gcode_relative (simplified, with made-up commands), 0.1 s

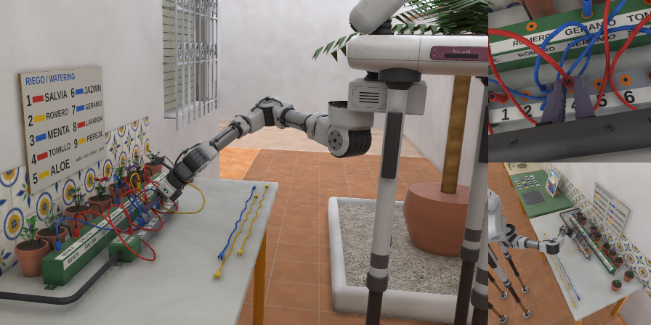R 841 139 85, 68 14 -72, 21 -98 0, 12. Base. Camera 89 1435 592, 31 -92 -23, -95 -32 2

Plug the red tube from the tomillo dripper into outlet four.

G91 G1 X0.0 Y0.0 Z0.0 A0.0 B0.0 C0.0 S0.3
